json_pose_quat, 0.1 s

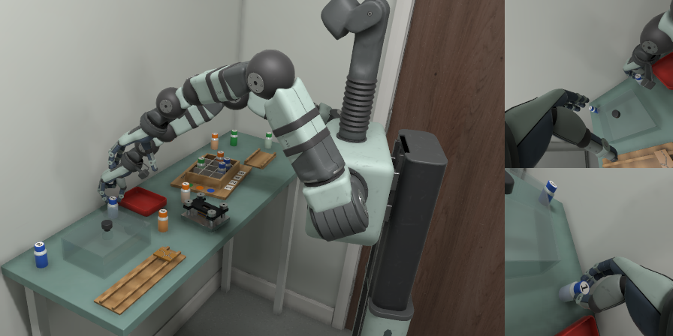R 695 -129 64, 3 0 -100, 96 26 3, 19, tips 13 23 104, 20 54 105, 5 54 105, -8 34 55. L 561 30 271, 0 0 -100, -100 0 0, 81, tips 13 10 103, 18 -89 104, 3 -89 105, -11 -90 102. Base. Camera 157 1059 825, 10 -89 -45, -99 -15 8
{"right": {"position": [0.695, -0.129, 0.064], "rotation": [0.011, 0.607, 0.795, 0.010], "gripper": 0.019, "thumb": [0.013, 0.023, 0.104], "index": [0.020, 0.054, 0.105], "middle": [0.005, 0.054, 0.105], "ring": [-0.008, 0.034, 0.055]}, "left": {"position": [0.561, 0.030, 0.271], "rotation": [0.000, 0.707, -0.707, -0.001], "gripper": 0.081, "thumb": [0.013, 0.010, 0.103], "index": [0.018, -0.089, 0.104], "middle": [0.003, -0.089, 0.105], "ring": [-0.011, -0.090, 0.102]}, "base": [0.000, 0.000, 0.000]}

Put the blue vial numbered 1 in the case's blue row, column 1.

{"right": {"position": [0.695, -0.129, 0.065], "gripper": 0.002, "thumb": [0.015, 0.042, 0.098], "index": [0.019, 0.047, 0.102], "middle": [0.004, 0.045, 0.101], "ring": [-0.008, 0.034, 0.053]}, "left": {"rotation": [0.000, 0.707, -0.707, -0.002]}}
